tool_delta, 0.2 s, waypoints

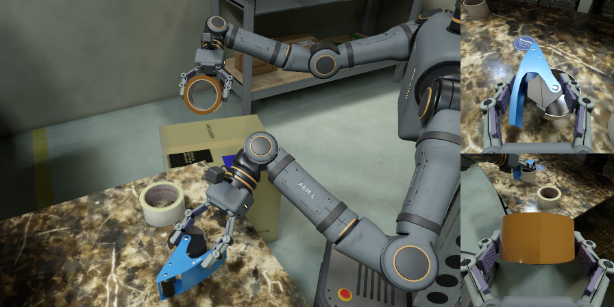R -70 496 907, -12 47 -87, -99 1 14, 99. L -70 575 469, -57 51 -64, -75 -1 66, 70. Camera 651, 0 60 80, 100 0 0

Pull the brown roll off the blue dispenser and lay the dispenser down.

R500500500500500500461 L483496514502501501491
